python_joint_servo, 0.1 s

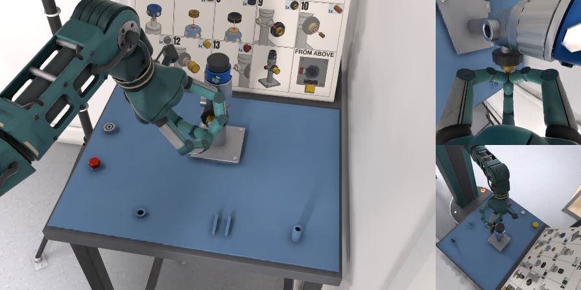R joints 18 14 90 -2 -83 92, 481 -235 96, 3 -71 -70, -47 -63 62, 2, tips 0 -11 136, 9 5 136, -6 3 135. Torso joints 804. Base. Camera 14 -358 613, 65 16 -74, 23 -97 -1
arm.servo_j([0.310, 0.246, 1.567, -0.032, -1.456, 1.598])
arm.gripper.move(0.002)
arm.move_thumb(0.000, -0.011, 0.136)
arm.move_index(0.009, 0.005, 0.136)
arm.move_middle(-0.006, 0.003, 0.135)
torso.move(0.804)
base.move(0.000, 0.000, 0.000)

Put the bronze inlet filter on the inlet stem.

arm.servo_j([0.307, 0.254, 1.556, -0.033, -1.453, 1.601])
arm.gripper.move(0.000)
arm.move_thumb(0.000, -0.008, 0.134)
arm.move_index(0.003, 0.004, 0.132)
arm.move_middle(-0.005, 0.003, 0.135)
